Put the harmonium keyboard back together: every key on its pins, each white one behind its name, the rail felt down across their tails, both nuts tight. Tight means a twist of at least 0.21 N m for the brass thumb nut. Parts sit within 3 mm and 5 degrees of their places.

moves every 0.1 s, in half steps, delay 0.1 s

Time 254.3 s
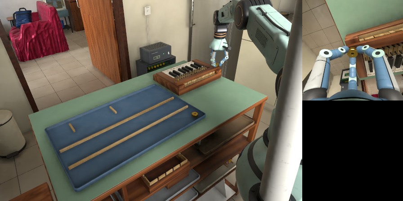C533 R586628532500600500404500529021t500481646i516509646m485509646e587545448

R498498500500602500500t500524487i473484482m525484482
R498498500500602500500
R498498500500602500500
R498498500500602500500
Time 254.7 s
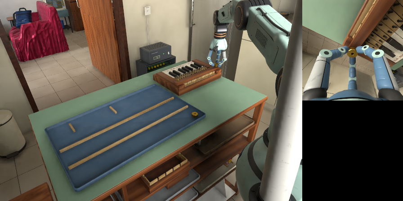C533 R586628532500600500451501587021t500481646i516509646m485509645e587545448

R498498500502600500500
R498498500502602500500
R498498500500602500500
R498498500500602500500
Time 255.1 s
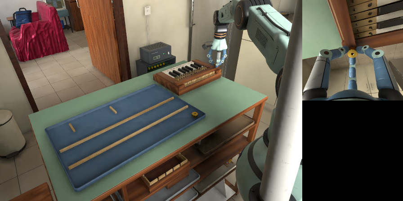C533 R586629532500600500515500599021t500481646i516509646m484509645e587545448

R498498500500602500500
R498498502502602500500
R496498502502602500500
R496498502502602500500
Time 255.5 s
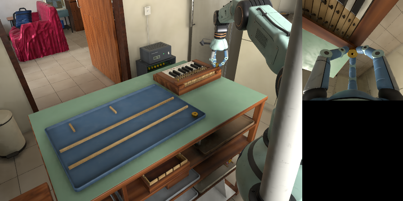C533 R586629532500600500584500554021t500481646i516509646m485509645e587545448

R498498502500602500500
R498498502500594500500
R498498502500560500500m523479482
R498498502502524500500i470489482m521477482
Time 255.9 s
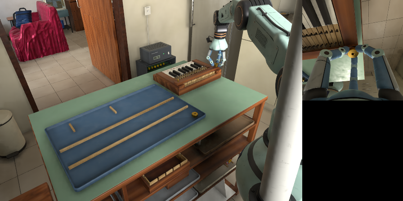C533 R586629532500600500599500487021t500482646i518505646m488514645e587545448

Ri471491483m521474481
R498498500500500500500
Ri471493483m520473481
hold
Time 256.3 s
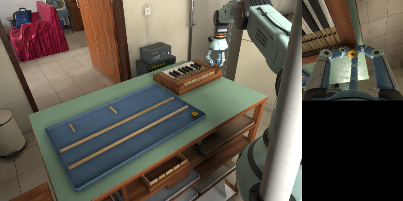C533 R586629532500600500598500482020t500482646i517504645m487514646e587545448

Ri470494483m519471480
R498498500500504500500
R498498500500508500500i470495484m519470480
R498498500500510500500
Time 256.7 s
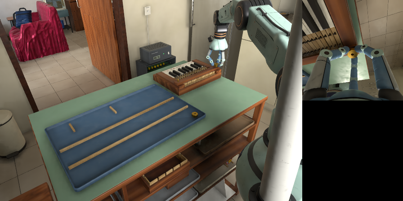C533 R586629533500600500598500480020t500482646i517505645m487514646e587545448

R498498498500510500500i470497484m519469480
R498498498500508500500
R498498498500508500500
R498498498500508500500t501524487i470498484m519468479
